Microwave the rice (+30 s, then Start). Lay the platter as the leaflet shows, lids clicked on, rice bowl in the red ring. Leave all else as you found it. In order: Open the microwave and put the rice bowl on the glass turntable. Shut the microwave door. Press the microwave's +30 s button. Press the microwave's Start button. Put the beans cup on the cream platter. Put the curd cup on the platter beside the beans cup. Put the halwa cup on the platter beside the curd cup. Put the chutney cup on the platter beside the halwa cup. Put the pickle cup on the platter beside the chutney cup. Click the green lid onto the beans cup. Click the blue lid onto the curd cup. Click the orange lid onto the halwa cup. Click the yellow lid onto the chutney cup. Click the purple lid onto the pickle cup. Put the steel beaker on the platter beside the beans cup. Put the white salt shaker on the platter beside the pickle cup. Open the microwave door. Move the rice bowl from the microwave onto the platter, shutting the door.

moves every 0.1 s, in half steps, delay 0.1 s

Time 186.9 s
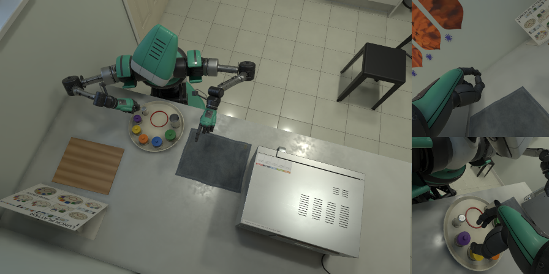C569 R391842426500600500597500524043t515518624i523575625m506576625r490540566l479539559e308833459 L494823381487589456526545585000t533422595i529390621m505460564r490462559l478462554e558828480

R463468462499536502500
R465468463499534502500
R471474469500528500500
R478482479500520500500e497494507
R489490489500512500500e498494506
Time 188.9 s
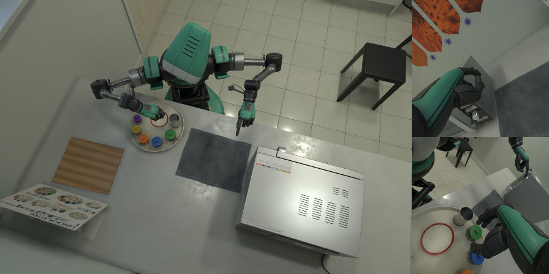C569 R434834413500600500600500503043t515518624i523575625m506576625r490540566l479539559e350831453 L548823390492589455517545587000t533422595i529390621m505460564r490462559l478462554e598827495

B505574529
B505574529
B505573528
B505571527
B505568526
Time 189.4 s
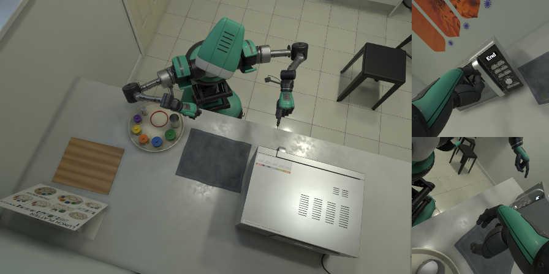C569 R483834416500600500599500513043t515518624i523575625m506576625r490540566l479539559e395831447 L599823405496589455508545589000t533422595i529390621m505460564r490462559l478462554e637827514

B505563525
B504558523
R496500500500500500500 B504551520
R496500500 B503544517
B503535514
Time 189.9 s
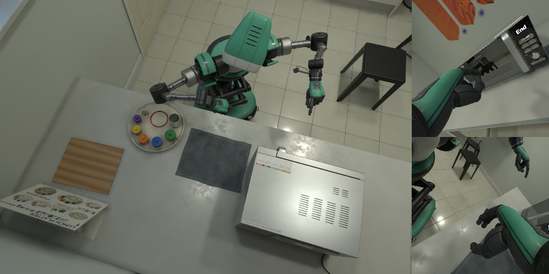C569 R522834422500600500598500522043t515518624i523575625m506576625r490540566l479539559e433831445 L639823420500589454500546589000t533422595i529390621m505460564r490462559l478462554e669828533

B502527511
B502518507
B501509503
B504505503
B511509506
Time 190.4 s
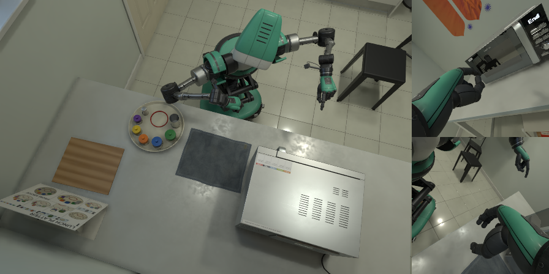C569 R535834424500600500597500524043t515518624i523575625m506576625r490540566l479539559e449831445 L652823426501589454498546589000t533422595i529390621m505460564r490462559l478462554e681827541

B519516511
B526522515
B530526517
B531527517
B528525516
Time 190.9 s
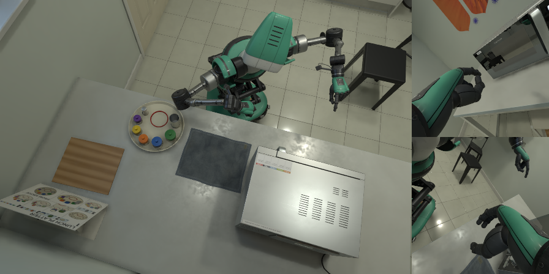C569 R554834417500600500596500529043t515518624i523575625m506576625r490540566l479539559e465831436 L671823424503589455494545589000t533422595i529390621m505460564r490462559l478462554e693827541

B523520514
B515513509
B507506504
hold
hold
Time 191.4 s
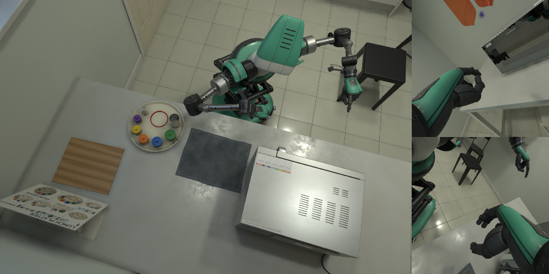C569 R569834413500600500595500532043t515518624i523575625m506576625r490540566l479539559e481831427 L685823424505589455491545589000t533422595i529390621m505460564r490462559l478462554e705827541

hold
hold
hold
hold
R497498501500502500500 L496498500499500502500
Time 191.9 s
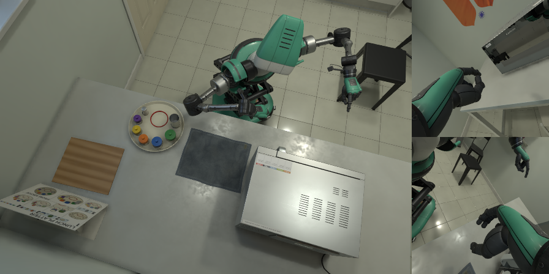C569 R569834413500600500595500532043t515518624i523575625m506576625r490540566l479539559e481831427 L685823424505589455491545589000t533422595i529390621m505460564r490462559l478462554e705827541

R491494496501510496500 L478498491497494507500
R484488492504520491500 L456496481496488516500
R475484488505528487500 L434492470493482523500
R469480486508532486500 L423490465491480529500
R467480485508534484500 L420490464490478531500
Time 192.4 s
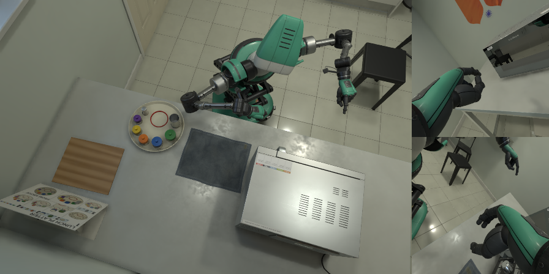C569 R565831411507600503598493517043t515518624i523575625m506576625r490540566l479539559e477832431 L675822419498587451477547585000t533422595i529390621m505460564r490462559l478462554e705826536

R469478486508536484500 L420490464492478531500e495470436
R469480486507536483500 L418492463493478529500
R469480486507536483500 L418492463491478529500
R469480486506536485500 L418492463490478531500
R469478486508536486500 L420492464490478531500
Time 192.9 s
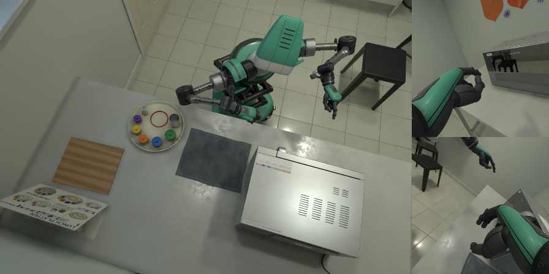C569 R558826407522597505596479484043t515518624i523575625m506576625r490540566l479539559e469834444 L654819409487581443449544574000t533422595i529390621m505460564r490462559l478462554e704819518

R469478486508536484500 L420492464490478531500e463468414
R469480486507536483500 L418492463490478531500e456466416
R468480488506534485500 L418490463490478531500e449470416
R468480488508534486500e489512539 L418492463492478531500e443476415
R470480488508536484500 L418492463492478531500e434480416
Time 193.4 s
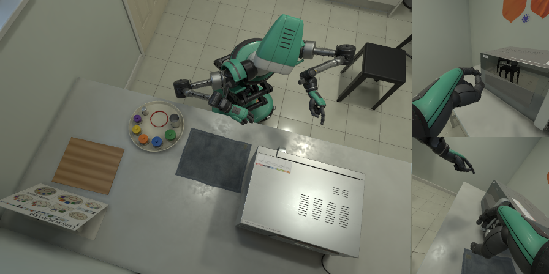C569 R551821403536593502583469454043t515518624i523575625m506576625r490540566l479539559e465836456 L632817399478570432425532558000t533422595i529390621m505460564r490462559l478462554e694811496

R470482488507536483500 L418494463491478529500e430484421
R470480488506536485500 L417492465490478531500e422484426
R470478488506536485500 L417492465490478531500e419486434
R470480488508536484500 L419494466490478531500
R470480488508534484500 L421492465491478529500
